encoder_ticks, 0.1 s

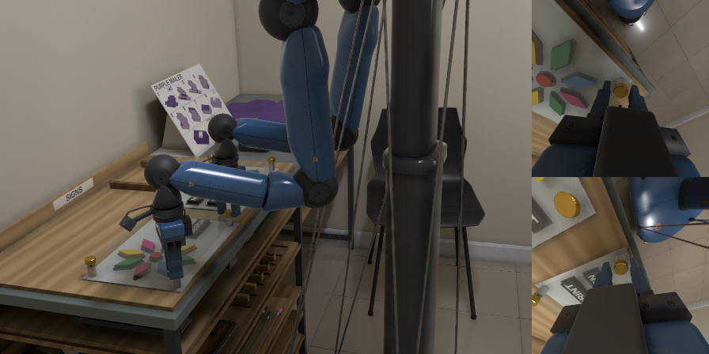R joints -42 3 103 0 -106 138, 356 35 881, 0 0 -100, -100 9 0, 35. L joints 31 -13 119 0 -107 -167, 313 356 881, 0 0 -100, -69 72 0, 35. Torso joints 747. Base. Camera -429 1335 1533, 43 -83 -35, -90 -44 -5
1568,2084,3221,2050,842,3613,35,2400,1905,3404,2046,832,147,35,747,0,0,2048

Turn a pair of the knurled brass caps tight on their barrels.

1569,2085,3219,2051,842,3294,35,2400,1906,3404,2046,832,147,35,747,0,0,2048
